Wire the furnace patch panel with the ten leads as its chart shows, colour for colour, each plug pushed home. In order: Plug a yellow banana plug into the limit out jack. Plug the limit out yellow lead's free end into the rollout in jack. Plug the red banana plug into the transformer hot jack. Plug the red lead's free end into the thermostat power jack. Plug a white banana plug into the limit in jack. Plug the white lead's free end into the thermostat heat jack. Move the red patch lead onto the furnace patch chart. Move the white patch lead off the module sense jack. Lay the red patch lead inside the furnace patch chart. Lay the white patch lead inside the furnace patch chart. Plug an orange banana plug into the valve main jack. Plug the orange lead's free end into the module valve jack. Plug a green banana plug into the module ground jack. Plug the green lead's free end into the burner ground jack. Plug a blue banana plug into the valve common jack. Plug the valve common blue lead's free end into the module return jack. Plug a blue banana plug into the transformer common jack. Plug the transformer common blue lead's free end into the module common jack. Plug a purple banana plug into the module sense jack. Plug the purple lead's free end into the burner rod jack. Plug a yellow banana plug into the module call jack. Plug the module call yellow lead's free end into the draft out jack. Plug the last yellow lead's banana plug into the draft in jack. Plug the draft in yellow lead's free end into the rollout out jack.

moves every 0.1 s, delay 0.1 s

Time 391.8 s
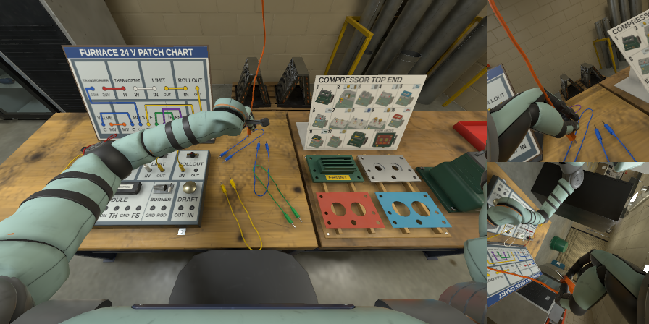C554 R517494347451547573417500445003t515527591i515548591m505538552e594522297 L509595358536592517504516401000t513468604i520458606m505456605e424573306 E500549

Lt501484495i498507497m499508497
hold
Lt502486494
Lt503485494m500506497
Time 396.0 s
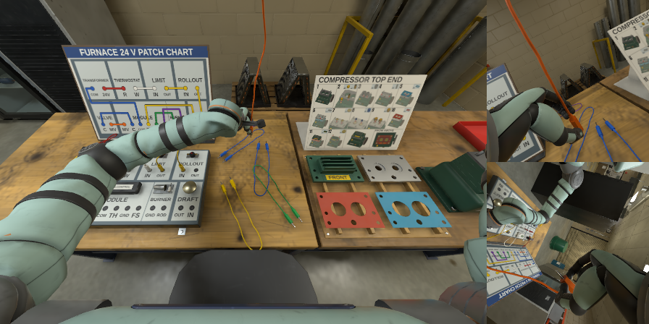C554 R517494347451547573417500445003t515527591i515548591m505538552e594522297 L507594356536592517504516401023t513479604i520443606m505442605e421573305 E500549

Lt500496500i500506500m500505500
Li500506500m500505500
Lt500496500i500507500m500505500
Lt500496500i500507500m500505500
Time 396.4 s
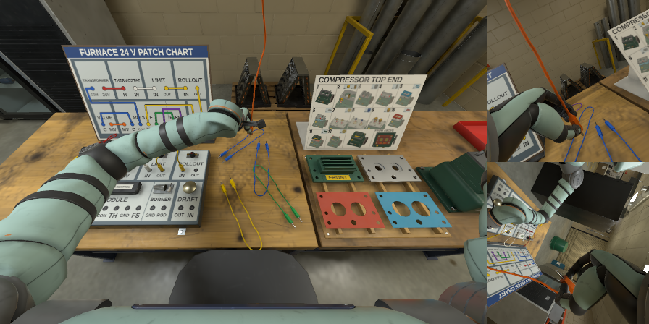C554 R517494347451547573417500445003t515527591i515548591m505538552e594522297 L507594356536592517504516401012t513474604i520450606m505448605e421573305 E500549

Lt500501500i500502499m500505500
Lt500501500m500506500
Lm500506500
Lt501491498i499506499m500502499
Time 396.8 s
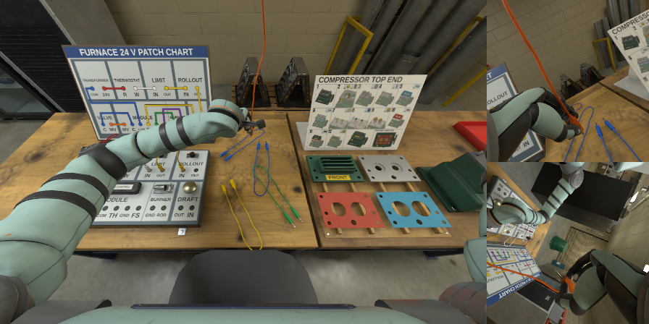C554 R517494347451547573417500445003t515527591i515548591m505538552e594522297 L507594356536592517504516401008t512475605i521453606m505454606e421573305 E500549

Lt502485496i498509498m500502497
Lt501485496i498510498m500502497
Lm500504497
Lt502488496i497510496
